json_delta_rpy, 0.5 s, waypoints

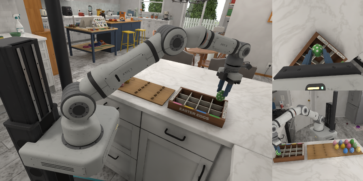R 686 333 104, 0 0 -100, 37 -93 0, 36. Base. Camera 322 -434 475, -11 87 -48, 99 15 6

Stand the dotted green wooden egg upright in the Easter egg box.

{"arm": {"position": {"x": -1.1, "y": 0.7, "z": -26.9}, "rotation": {"roll": 0.0, "pitch": -0.1, "yaw": 0.0}, "grip": 0.30}, "base": {"forward": 0.1, "left": 0.0, "turn_left": 0.0}}
